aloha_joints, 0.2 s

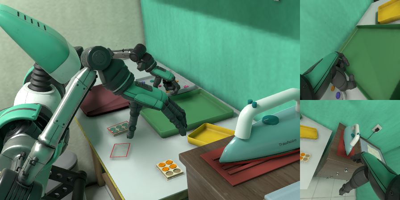R joints 135 85 -68 110 -87 101 -156, 451 -389 1081, 0 -1 -100, 100 0 0, 96, tips 15 -12 123, 21 106 124, 4 106 125, -13 107 122, -28 104 102. L joints 105 83 -79 119 75 -65 31, 545 309 851, -1 1 -100, -99 15 2, 17, tips 17 -24 107, 17 -70 108, 6 -43 74, -10 -40 66, -21 -39 60. Torso joints 110. Base. Camera 421 -1155 1505, 3 91 -41, 99 -9 -11
[1.831, 1.443, -1.384, 2.072, 1.314, -1.131, 0.533, 0.18, 0.017, -0.024, 0.107, 0.017, -0.070, 0.108, 0.006, -0.043, 0.074, -0.010, -0.040, 0.066, -0.021, -0.039, 0.060, 2.352, 1.486, -1.184, 1.913, -1.523, 1.764, -2.718, 1.00, 0.015, -0.012, 0.123, 0.021, 0.106, 0.124, 0.004, 0.106, 0.125, -0.013, 0.107, 0.122, -0.028, 0.104, 0.102, 0.110, 0.000, 0.000, 0.000]

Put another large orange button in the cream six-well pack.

[1.806, 1.504, -1.364, 1.964, 1.384, -1.093, 0.381, 0.18, 0.017, -0.025, 0.107, 0.017, -0.070, 0.108, 0.006, -0.043, 0.074, -0.010, -0.040, 0.066, -0.021, -0.039, 0.059, 2.352, 1.486, -1.184, 1.913, -1.524, 1.765, -2.718, 1.00, 0.015, -0.012, 0.123, 0.021, 0.106, 0.124, 0.004, 0.106, 0.125, -0.013, 0.107, 0.122, -0.028, 0.104, 0.102, 0.110, 0.000, 0.000, 0.000]
